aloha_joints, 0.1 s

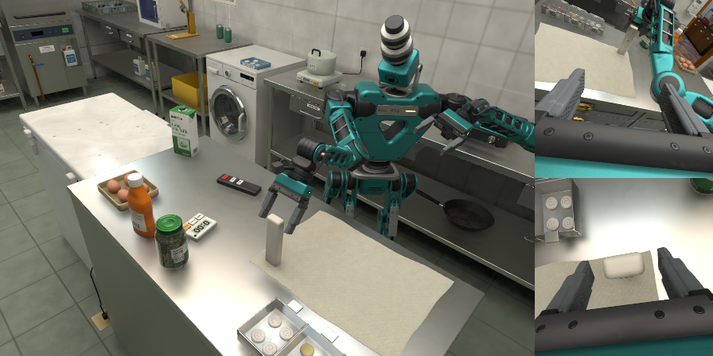R joints 76 -7 47 64 124 81 -1, 644 -457 153, 44 -40 -80, -67 -74 0, 81. L joints 79 50 -56 137 65 -48 -126, 393 12 281, 51 -81 -28, -77 -58 27, 94. Torso joints 182. Camera 1404 -499 789, -83 2 -55, 0 100 3
[1.387, 0.880, -0.980, 2.389, 1.138, -0.843, -2.195, 1.00, 1.335, -0.118, 0.824, 1.110, 2.164, 1.422, -0.010, 0.87, 0.182]

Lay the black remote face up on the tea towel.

[1.387, 0.880, -0.980, 2.389, 1.137, -0.843, -2.195, 1.00, 1.353, -0.148, 0.793, 1.192, 2.144, 1.498, -0.034, 1.00, 0.182]
